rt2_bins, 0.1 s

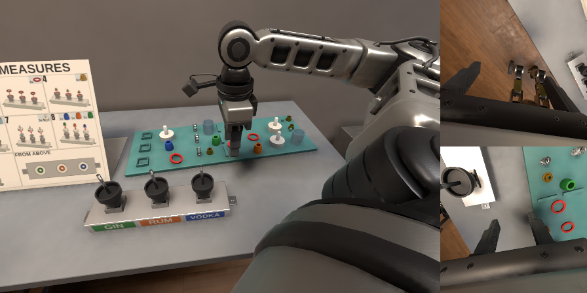R 312 -335 996, 0 1 -100, 79 -62 0, 51. L 451 250 1179, 0 0 -100, 0 -100 0, 110. Base. Head -47 41. Camera 97 -63 1283, 51 -56 -65, -74 -68 0

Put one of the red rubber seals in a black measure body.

0 141 110 122 128 128 128 138 128 128 128 128 128 128 0 128 128 128 128 128
